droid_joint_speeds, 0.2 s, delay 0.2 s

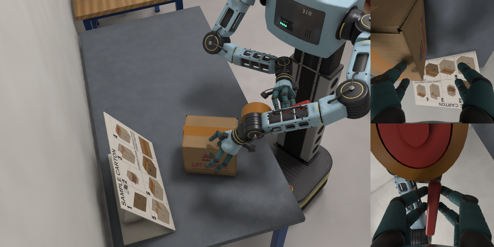R joints 37 17 -96 118 -52 -65 -66, 364 147 1088, 80 59 0, -30 40 -87, 15, tips 18 -13 129, 19 19 131, -19 16 131, -19 -16 130. L joints 82 28 -105 77 93 -35 -96, 599 30 977, 33 -49 -80, 80 60 -4, 96, tips 18 56 131, 19 -56 130, -19 -55 131, -19 56 131. Torso joints 809. Base. Camera 1220 617 2192, -41 -49 -77, -70 71 -7

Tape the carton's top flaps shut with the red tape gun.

[0.00, 0.00, 0.00, 0.00, 0.00, 0.00, 0.00, 1.00, 0.000, 0.000, 0.000, 0.000, 0.001, -0.008, 0.000, 0.000, 0.000, 0.000, 0.000, 0.000, 0.01, 0.01, -0.01, 0.02, -0.03, 0.01, 0.02, 0.16, 0.000, 0.000, 0.000, 0.000, 0.000, 0.000, 0.000, 0.000, 0.000, 0.000, 0.000, 0.000, 0.000, 0.000, 0.000, 0.00]
